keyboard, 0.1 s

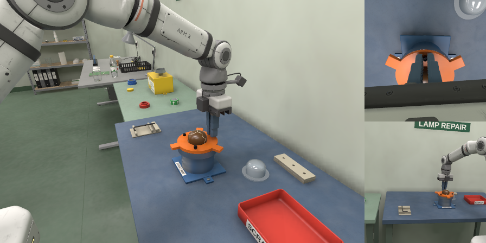R 77 307 575, -1 100 0, 44 0 -90, 8. Camera 419, -2 42 91, 100 4 0

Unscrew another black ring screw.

> z15
